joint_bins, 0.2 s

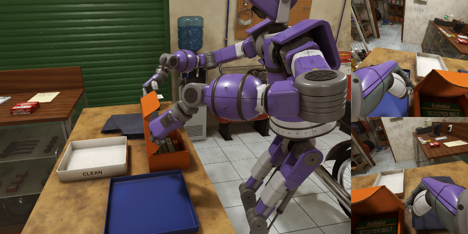R joints 79 40 -63 93 67 -58 69, 565 -60 1028, -13 63 -77, 97 -9 -24, 0, tips 11 42 122, 21 49 125, 4 51 126, -13 49 122. L joints 79 79 -73 114 66 -44 89, 491 276 1029, 14 -62 -77, -84 -48 24, 0, tips 14 -44 123, 22 -52 126, 4 -51 125, -13 -47 122. Torso joints 496. Camera 395 989 1402, 5 -92 -40, -100 -5 -3

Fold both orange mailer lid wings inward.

125 128 127 144 117 124 145 0 128 128 128 128 128 128 128 128 128 128 128 128 126 125 129 141 112 120 148 0 128 127 128 127 129 127 128 128 128 128 128 128 128
